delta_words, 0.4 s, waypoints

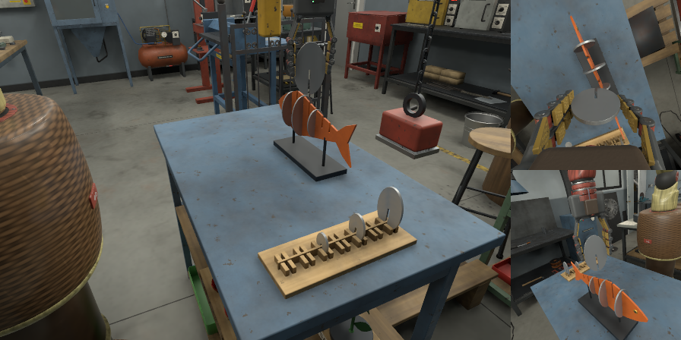R 134 184 847, -1 100 -1, 100 1 3, 80. Base. Camera 459, -2 50 87, 100 3 0

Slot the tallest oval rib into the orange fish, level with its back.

R left 18 up 5 away 77 ccw 22 close 13
